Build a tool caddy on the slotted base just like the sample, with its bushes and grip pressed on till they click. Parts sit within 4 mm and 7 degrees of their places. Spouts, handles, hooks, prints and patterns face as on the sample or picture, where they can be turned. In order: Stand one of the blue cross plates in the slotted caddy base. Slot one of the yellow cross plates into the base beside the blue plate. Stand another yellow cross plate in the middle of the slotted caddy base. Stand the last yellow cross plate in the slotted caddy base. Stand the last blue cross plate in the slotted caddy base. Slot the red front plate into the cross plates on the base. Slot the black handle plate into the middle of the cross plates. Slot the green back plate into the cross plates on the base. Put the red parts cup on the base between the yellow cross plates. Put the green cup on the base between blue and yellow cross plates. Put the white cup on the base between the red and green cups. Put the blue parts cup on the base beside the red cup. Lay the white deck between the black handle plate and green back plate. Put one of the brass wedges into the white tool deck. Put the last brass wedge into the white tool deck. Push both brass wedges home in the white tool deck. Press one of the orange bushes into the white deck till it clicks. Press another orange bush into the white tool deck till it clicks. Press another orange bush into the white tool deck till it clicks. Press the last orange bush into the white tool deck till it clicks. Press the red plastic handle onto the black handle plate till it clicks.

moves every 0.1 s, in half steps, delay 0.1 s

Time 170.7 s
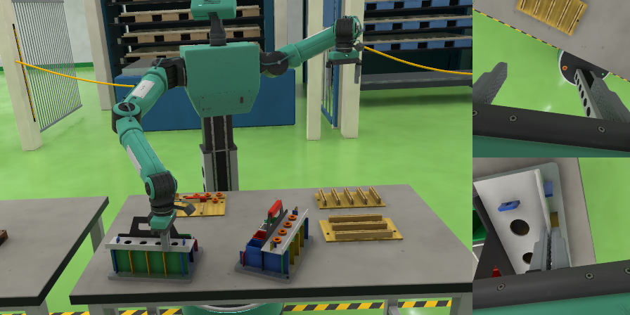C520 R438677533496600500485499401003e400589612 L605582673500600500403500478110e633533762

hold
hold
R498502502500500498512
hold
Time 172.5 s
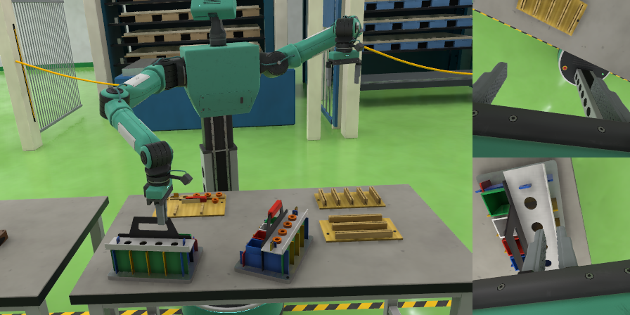C520 R438651534497600499486499401015e391575612 L605582673500600500403500477110e633533762

hold
R498498502
hold
B500499496
B500497486
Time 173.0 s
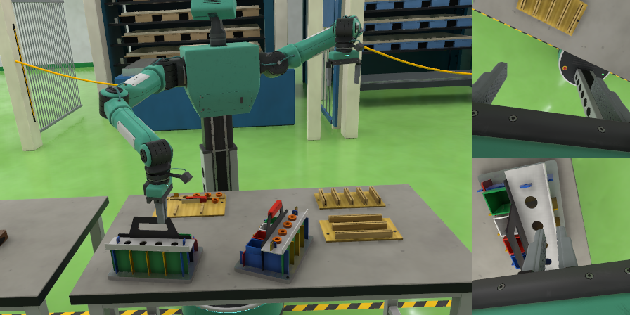C520 R437651534497600499485499401015e391575612 L605582672500600500402500478110e633533761

B500495473
B499492459
B499490447
B499488438
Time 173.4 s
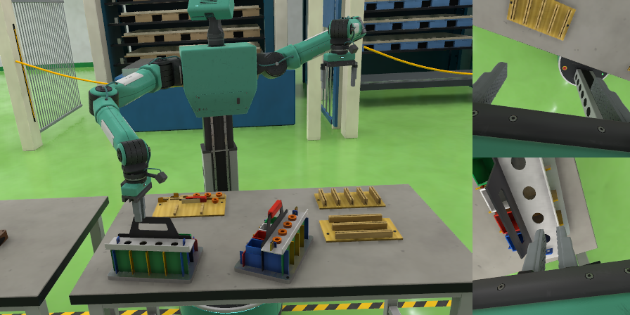C520 R410651539497600500474499404015e373575623 L593582657500600500401500490110e631532742

B499487432
B499486429
B499487430
B499487434
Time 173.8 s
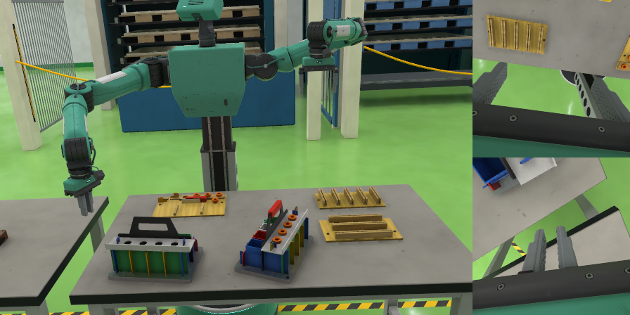C520 R363651558497600500454499411015e345575647 L567582634500600500401500511110e623533709

B499488441
B499490450
B499493462
B499496476
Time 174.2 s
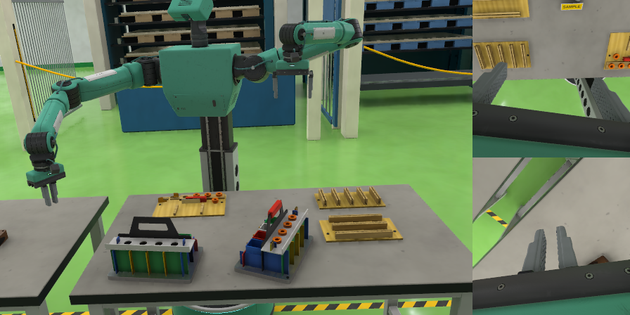C520 R331651577497600501440499420015e328575669 L544581621500600500404500526110e612533686

B500498490
hold
hold
hold
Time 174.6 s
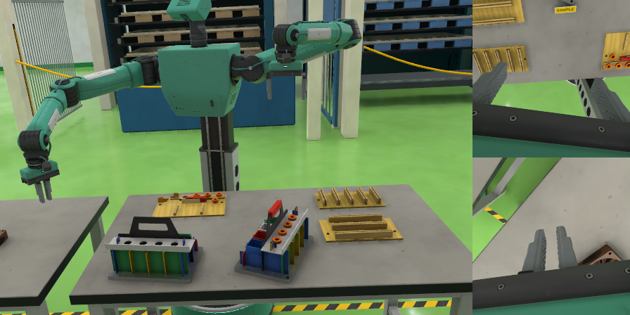C520 R329651580497600501439499421015e326575671 L543582619500600500404500528110e610533684

hold
hold
hold
hold
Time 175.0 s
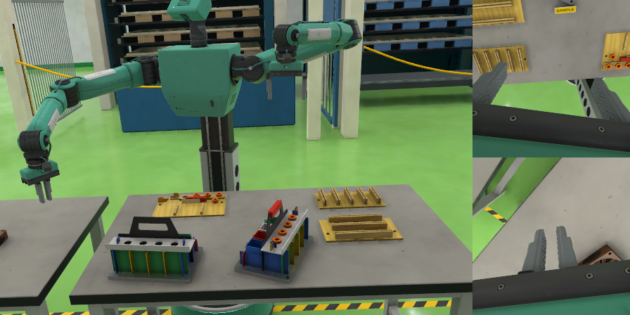C520 R329651580497600501439499421015e326575671 L542582619500600500404500528110e610533684

hold
hold
L500502503
L501508502501500502500
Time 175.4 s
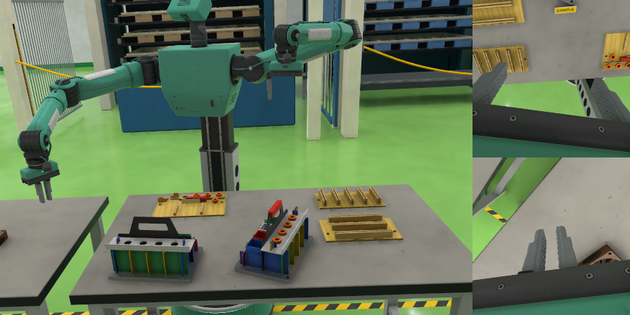C520 R329651580497600501439499421015e326575671 L542582619500600500404500528110e610533684

L504516502502498503500
L506524498504498505500
L506532498502500506500e507538487
L503540498502500506500e510550484
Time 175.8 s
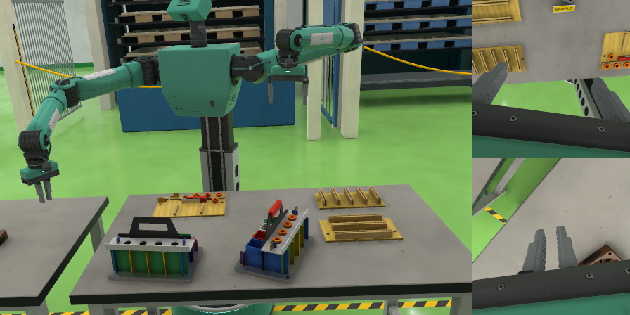C520 R329651580497600501439499421015e326575671 L543587618496600502404496527110e612539682

L500548497505498506500e509556480
L499556498506500508500e507560479
L493564498507502509500e505566478
L487572500509502508500e503578472
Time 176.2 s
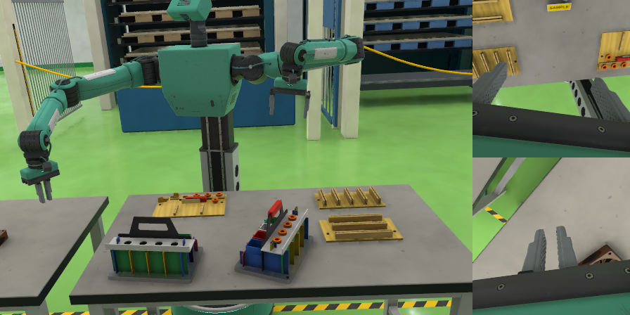C520 R329651580497600501439499421015e326575671 L542600617490599507404488527110e614551679

L480578501509502508500e499590467
L470582501509504511500e494598467
L458588505510508510500e489602460
L448590508510510510500e478608456
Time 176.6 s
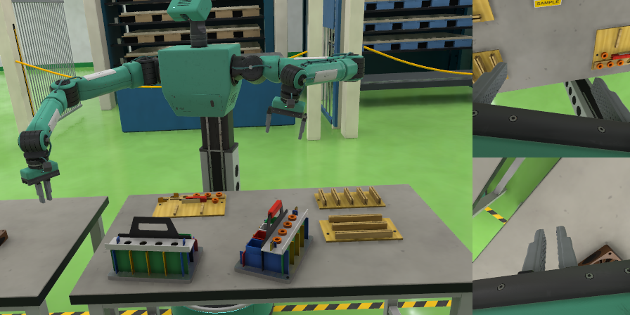C520 R329651580497600501439499421015e326575671 L536619617483597516407479529110e613570672

L435588511509512508500e470606452
L424592517509516508500e463604453
L411586520509518508500e450604447
L403584526508520507500e441600445
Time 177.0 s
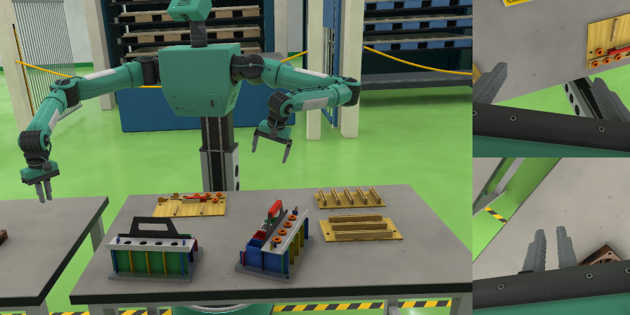C520 R329651580497600501439499421015e326575671 L516641620479594527413470539110e605592662

L394580531505524506500e432592444
L387572539505526506500e424584443
L382564545504528505500e417578444
L382558551501532504500e407572444
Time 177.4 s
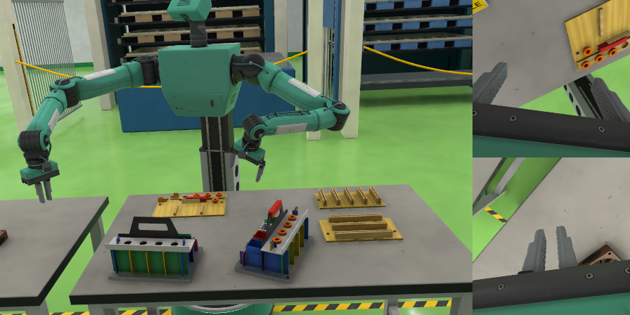C520 R329651580497600501439499421015e326575671 L491657629482592534425465556110e589611650

L381550556498534504500e402562445
L384544559495534504500e398554449
L387536564492534503500e395544451
L393530568491536502500e393536455
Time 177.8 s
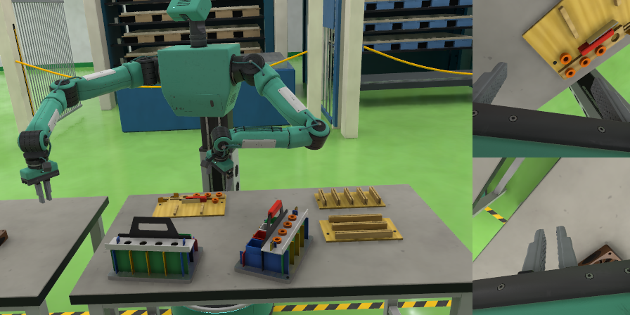C520 R328651580497600501439499421015e326575671 L469666640489593535441465573110e566623638

L400526570490536503500e389526458
L407520569487536503500e392520464
L418516568487534503500e394514470
L427514566487534503500e398506474
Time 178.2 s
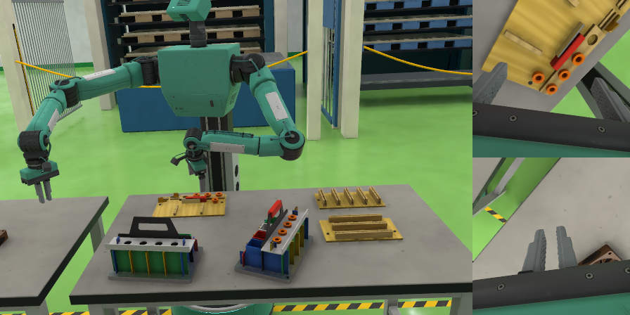C520 R328651580497600501439499421015e326575671 L448671655496596529464472589110e542628630

L435512562484534502500e401500479
L442510559484532502500e407494482
L451508554484530502500e415492486
L460506550485528504500e423490490
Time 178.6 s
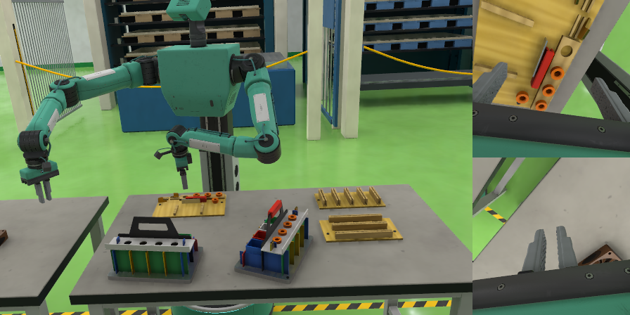C520 R328651580497600501439499421015e326575671 L434674668501599517488483598110e521627626

L467506545487524503500e431488494
L472504538487522503500e438488496
L476504534487520503500e445488498
L482504529488518502500e453490499
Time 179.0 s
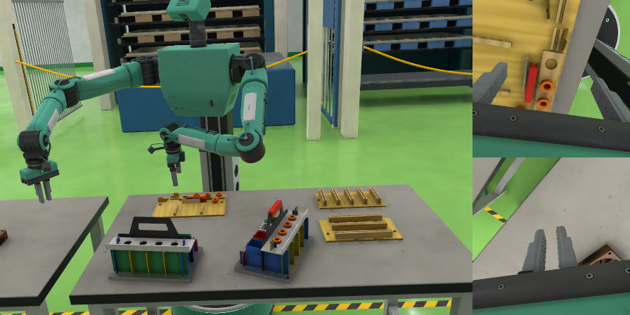C520 R328651580497600501439499421015e326575671 L427676678501600505507495600110e506625626

L486502524491514502500e463490499
L491502517494510502500e473490498
L494500512496508501500
hold
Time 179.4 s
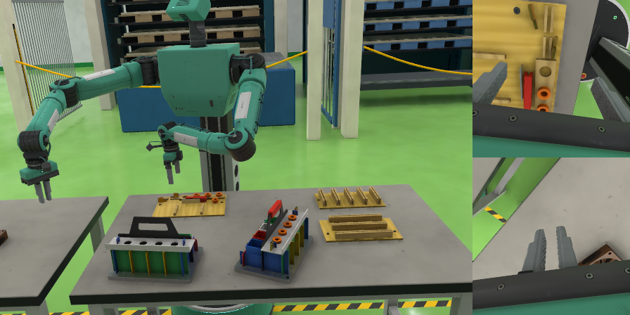C520 R328651580497600501439499421015e326575671 L425676681500600501514499599110e499623626

L501500504498502501500
hold
hold
hold
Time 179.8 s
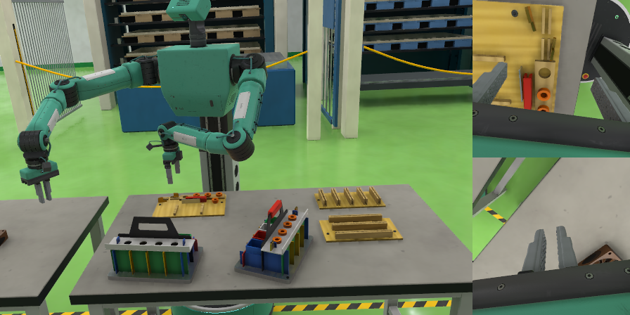C520 R328651580497600501439499421015e326575671 L424676681500600500515500599110e499623626

hold
hold
L504496502
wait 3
L502514503500500500460
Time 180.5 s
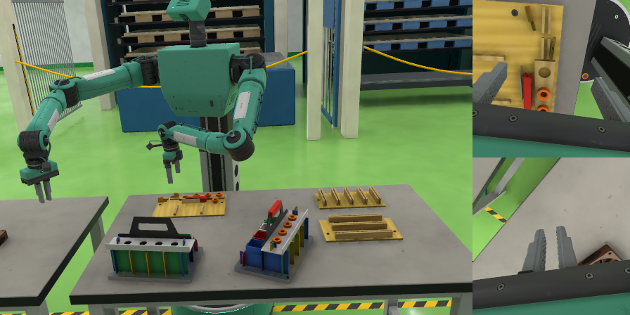C520 R328651580497600501439499421015e326575671 L425676681500600500515500599110e499623626

L502530503500500500460
L505542503500500500460
L505546503500500500460
L502536503500500503460
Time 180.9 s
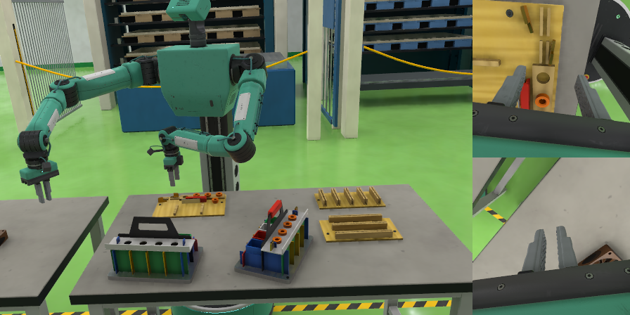C520 R328651580497600501439499421015e326575671 L425685682500600500515500599044e500626628

L502524503500500503478
L504512502
hold
L501498502
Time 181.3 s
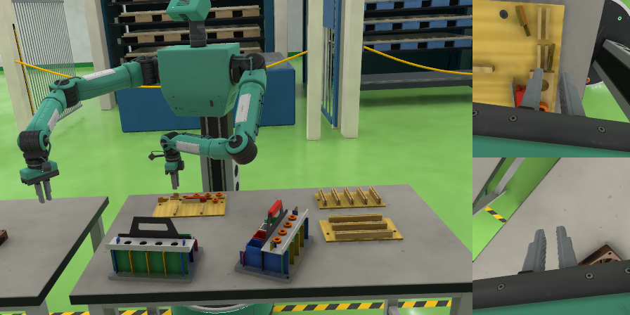C520 R328651580497600501439499421015e326575671 L425688682499600500515500599022e501628629

hold
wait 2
L500514500
L499530498500502500500
L499536498
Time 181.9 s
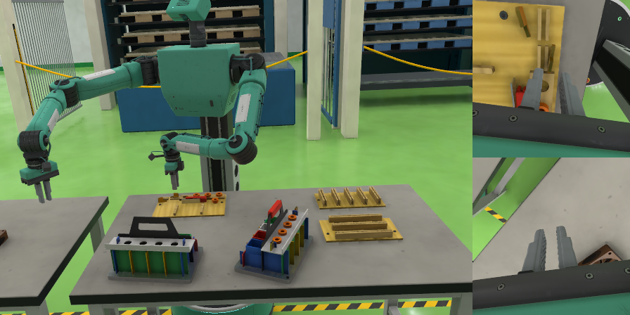C520 R328651580497600501439499421015e326575671 L424691682499600500515500599022e501629630

L499534498
L500530500
L503522500
L504512502
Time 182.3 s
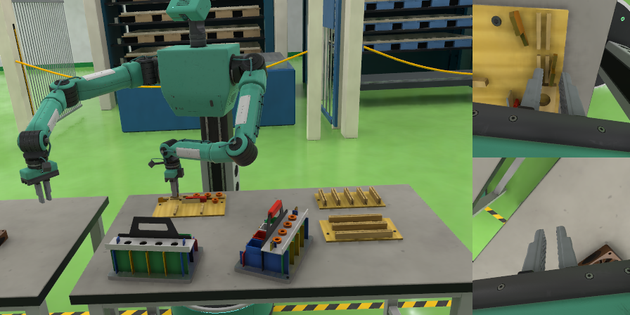C520 R328651580497600501439499421015e326575671 L424698681499600500516500599022e502631631

hold
hold
L501498502499500498478
hold
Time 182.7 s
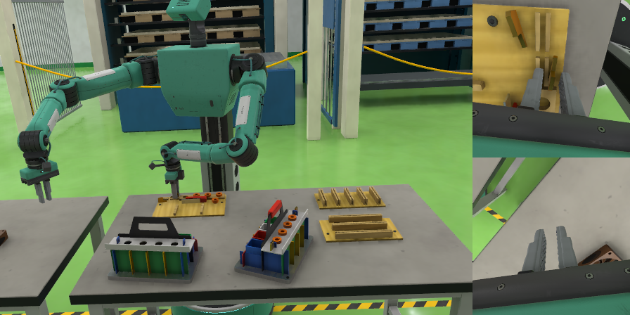C520 R328651580497600501439499421015e326575671 L424699681499600500516500599021e501631632

L501498502500500500500
hold
hold
hold
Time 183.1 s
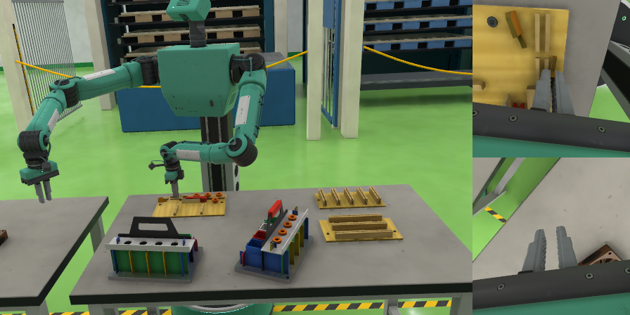C520 R328651580497600501439499421015e326575671 L424699681500600500516500599004e501631632

L503482500e497488490
L503466500
L501456502
L501452502
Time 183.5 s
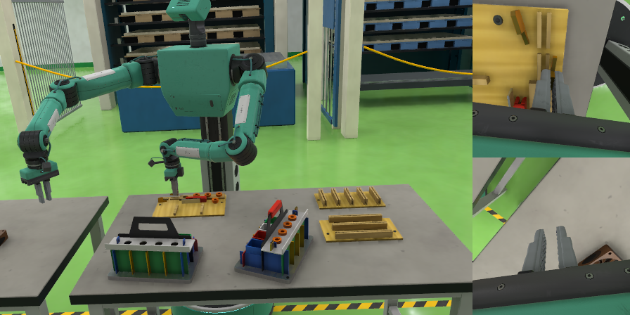C520 R328651580497600501439499421015e326575671 L424693681500600500516500599004e501629630

L501458502
L502472503
L502486503
L503494500
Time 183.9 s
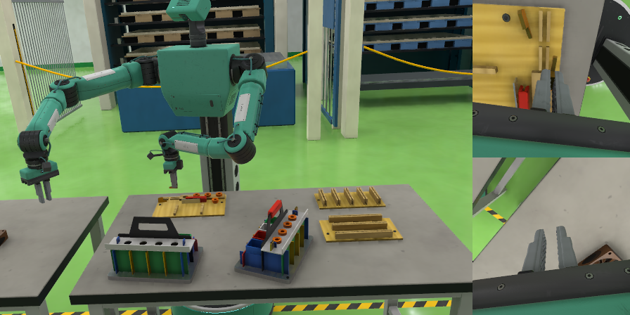C520 R328651580497600501439499421015e326575671 L424687682500600500516500599004e500627628

L503498500
hold
B501500501
B507503507
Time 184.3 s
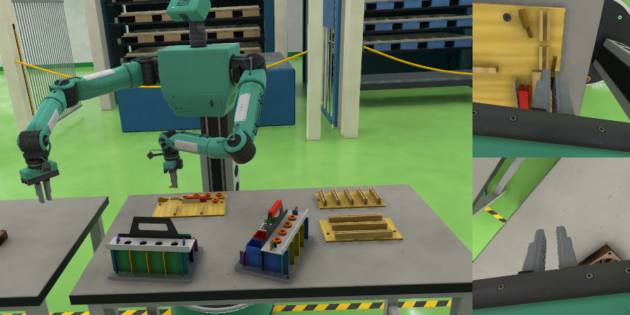C520 R328651580497600501439499421015e326575671 L424686681500600500516500599004e500627628

B518507518
B526509526
B525509526
B516506517
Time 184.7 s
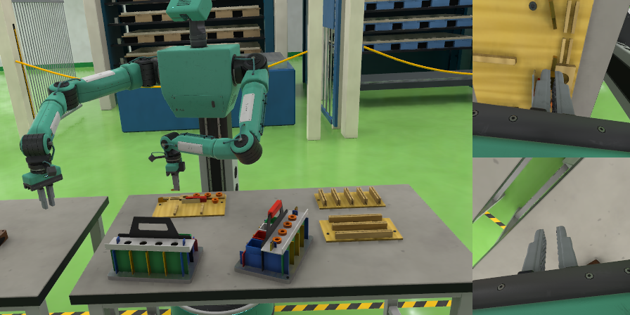C520 R341652560497600501445499417015e333575651 L429687668500600500509500600004e509627621

hold
hold
hold
hold
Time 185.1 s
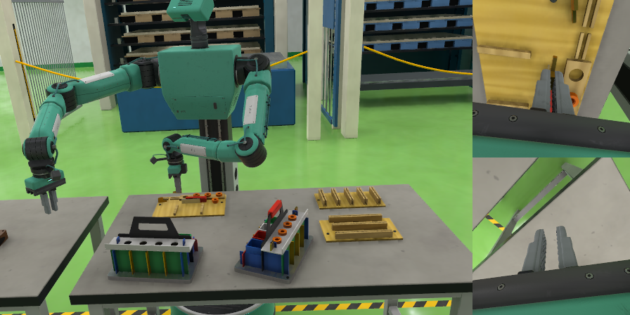C520 R342650560497600500445498416015e332574650 L429686669500600499509501600004e509627620

hold
hold
hold
hold
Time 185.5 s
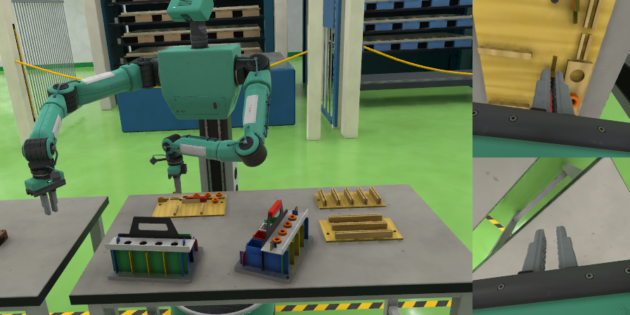C520 R343652558497600501446499416015e333575649 L430687667500600500508500600004e510627620

hold
hold
R515504519500496500500 L507492478
R529512539500492500500 L515486454
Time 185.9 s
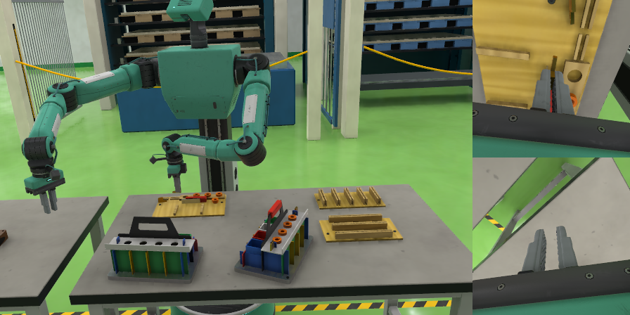C520 R343652560497600500446499416015e331575650 L430686665500600500509500600004e510626619

R539518561500488500500 L521478431
R548522581500484500500 L522472415500502500500
R552524591500482500500 L525468406
R552526591502482499500 L526468403
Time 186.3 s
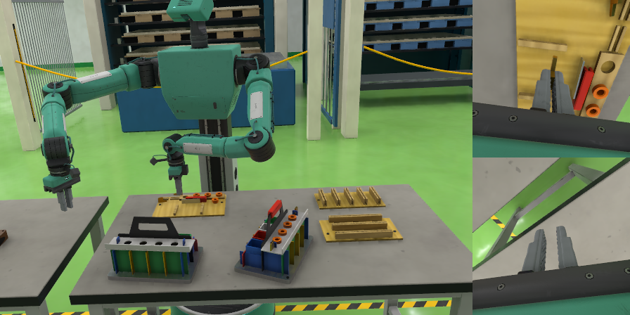C520 R354658578497600500458499409015e322575660 L435680644500600500509500600004e521618613

R553528589502482499500 L526470400500502500500
R555528588502482499507 L528472402e543454478
R553526589501482497500 L526472400e540454480
R553526589499482498500 L526472403498502501500e536460485
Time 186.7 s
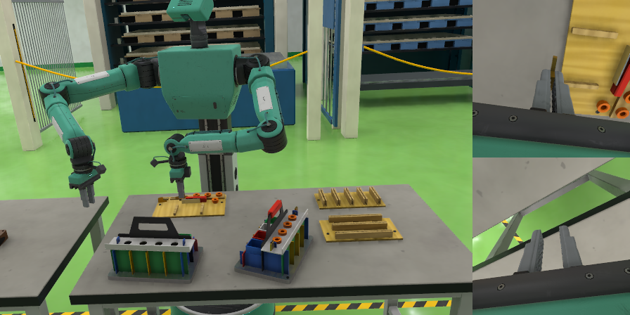C520 R364664595498600500470499405022e316576669 L440675625500600500510500599004e531608608

R552528591500482500500 L526474403e533464488
R552526588500482500500 L528476402
R553526589502484499500e495508511 L526476400
R553528589502484499500 L526478400500502500500
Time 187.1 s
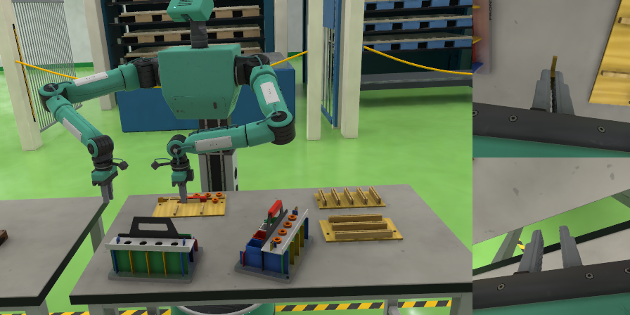C520 R377671617498600499484499401022e313579674 L446669600500600500512500599004e537601606

R554526587500482500500 L526478400
R553528589500482500500 L528480399
R553528589502482499500 L526482400498502501500
R552526588502482499500 L525484401e492478491
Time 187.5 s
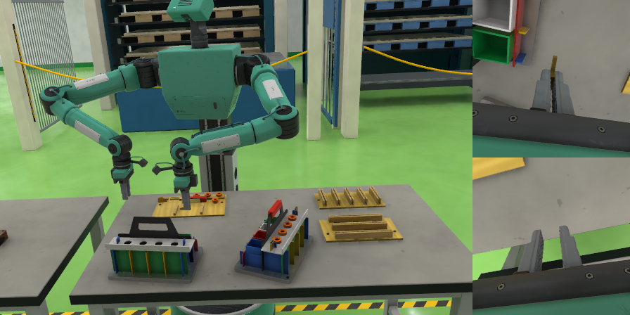C520 R388678637499600499498499400022e313584676 L451665577500600500513500599004e539596605

R552528588500482500500 L526488400e484480491
R553528589499482498500 L528490399500502500500e478486493
R553528589499482498500 L526500400e467494494
R551526586500482500500 L524508404e461498495
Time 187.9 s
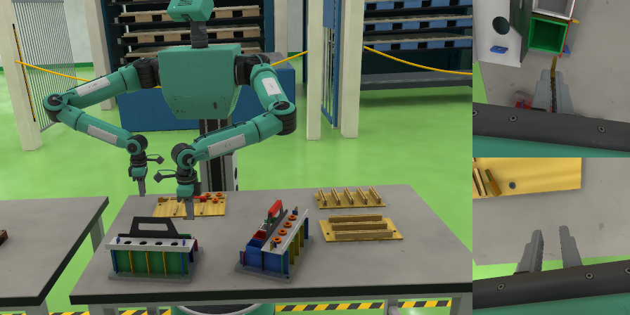C520 R398683654499600499510499401022e316591675 L456664556500600501514499599004e535593603

R546524578500484500500 L522520418
R539520565500486500500 L516532438498502501500
R529514550500490500500 L511534466
R520508533500494500500e513516491 L505528487
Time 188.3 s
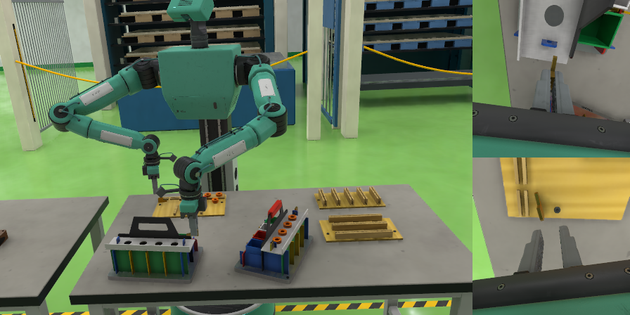C520 R407688668499600498521499402022e320601673 L459670542499600501515500599004e528595603

R511504517e506504491 L503516498
L499506503
hold
hold
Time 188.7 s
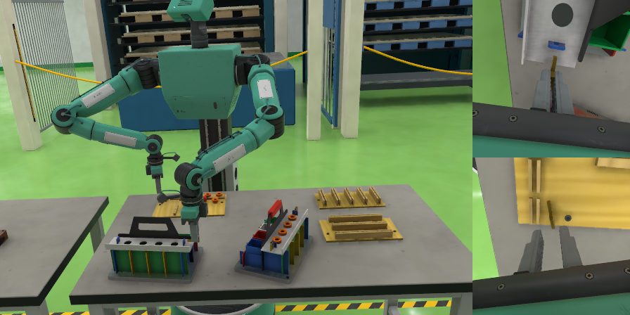C520 R408689670500600498522499402022e322602672 L459673541500600500515500599004e526596603

hold
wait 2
R503500498
hold
hold
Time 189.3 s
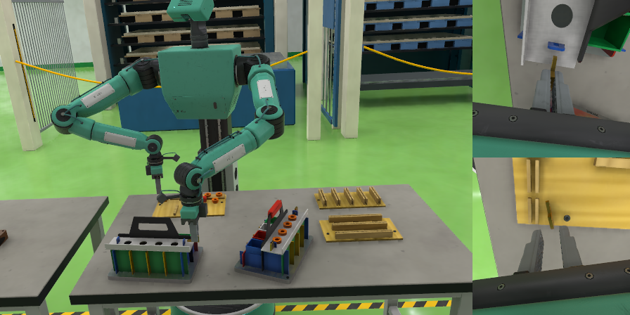C520 R408689670499600499522499402022e322602671 L459673541500600500515500599004e526596603

hold
R502512503502498499500
R502526503502496499500
R504532502502496499500
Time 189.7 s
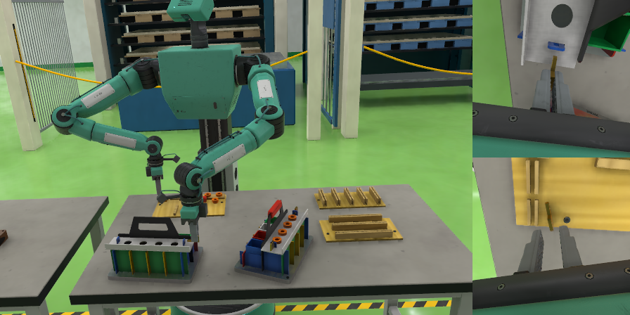C520 R409692670500600499523499403022e322603671 L459673541500600500515500599004e526596603

R503534501
R503528501
R502520503
hold
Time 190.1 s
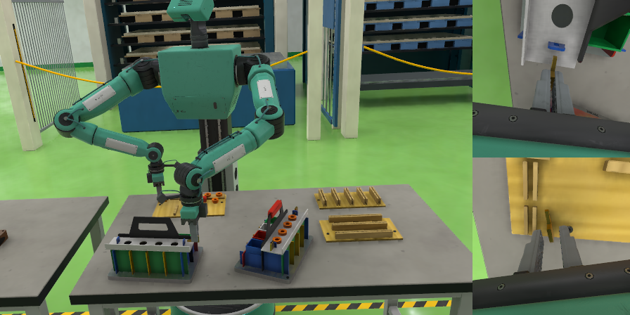C520 R409699670500600500524500403022e324606672 L459673541500600500515500599004e526596603

hold
R501498502500500500478
hold
hold
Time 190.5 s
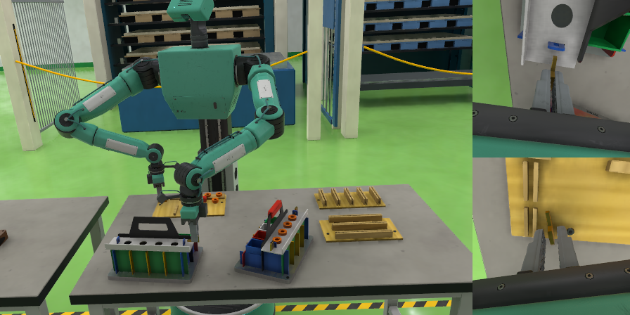C520 R409699670500600500524500403005e324606672 L459673541500600500515500599004e526596603

hold
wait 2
R501478502
R500456500
R499448496e490468492
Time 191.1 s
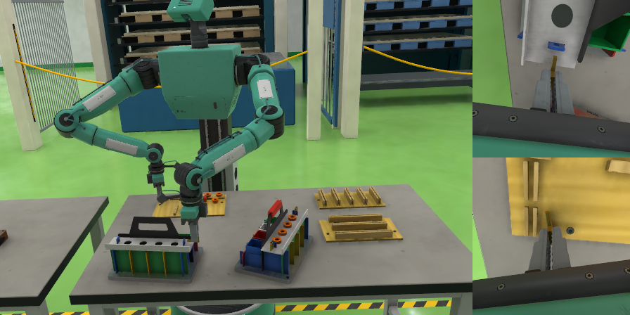C520 R409694670500600500524500403004e322604672 L459673541500600500515500599004e526596603

R499446488e489462488
R494444463500504500500e489456488
R490446435500506500500e488450486
R487452417500508500500e494452485
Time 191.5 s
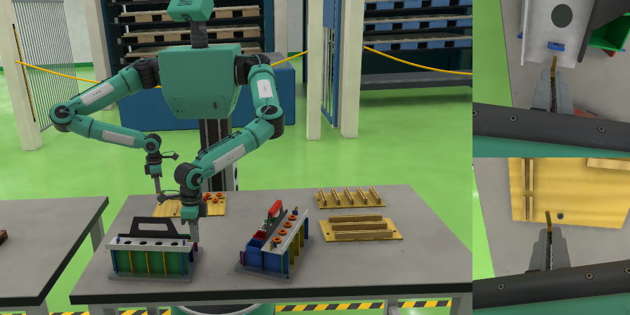C520 R407684663501600500522500403004e320595669 L459673541500600500515500599004e526596603

R485460411500508500500e498454482
R485466406500510500500e501456480
R484470405500510500500
R485472404498508501500
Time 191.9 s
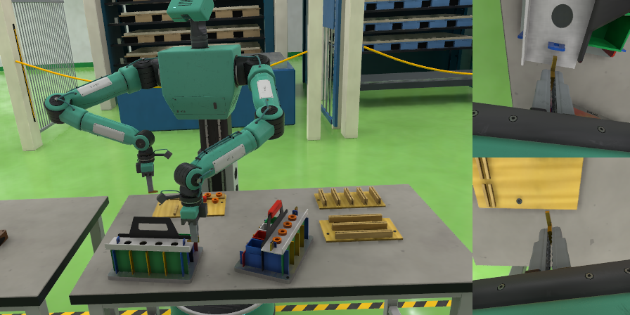C520 R403674640501600500515500401004e320585666 L459673541500600500515500599004e526596603

R484474405498508501500 L502498503
R483476403500510500500
R484480402500510500500
R484482402498510501500
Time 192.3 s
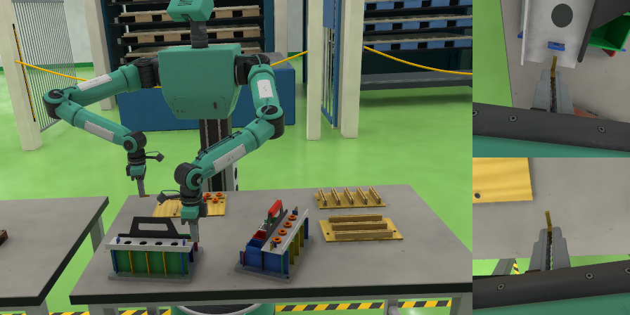C520 R399669618501600500508500400004e323582661 L459673541500600500515500599004e527596603

R483482400498510501500e525490469
R483484400499508498500e528490467
R484486402499508498500e533494463
R483488400498510501500
